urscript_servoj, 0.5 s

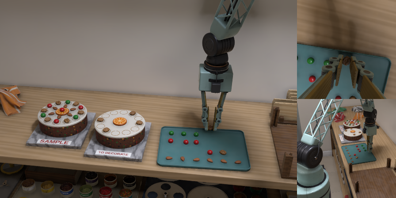R joints -40 40 116 0 23 37, 555 440 50, 1 0 -100, 5 -100 0, 20. Torso joints 157. Camera -780 504 883, 87 12 -48, 14 -99 0
servoj([-0.6980, 0.7032, 2.0288, -0.0058, 0.4024, 0.6489])
rq_move(226)
set_torso([0.157])

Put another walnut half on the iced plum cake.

servoj([-0.8145, 0.7136, 1.8281, 0.0006, 0.5985, 0.4944])
rq_move(231)
